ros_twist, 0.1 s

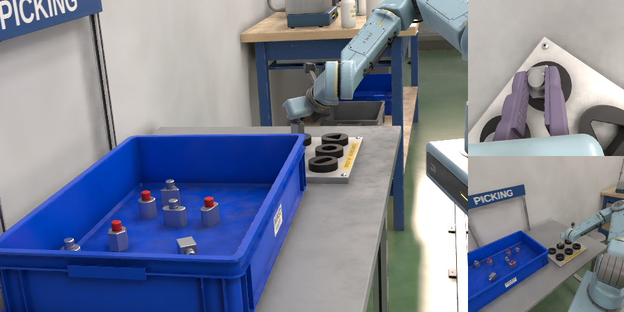R 407 -378 85, 37 -72 -58, -89 -45 -1, 17. Base. Camera 652 1331 542, -4 -95 -30, -99 7 -8

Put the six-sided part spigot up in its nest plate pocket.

twist: {linear: {x: -0.006, y: -0.004, z: -0.023}, angular: {x: 0.00, y: 0.00, z: 0.00}}
gripper: {position: 0.000}
cmd_vel: {linear: {x: 0.000, y: 0.000}, angular: {z: 0.00}}
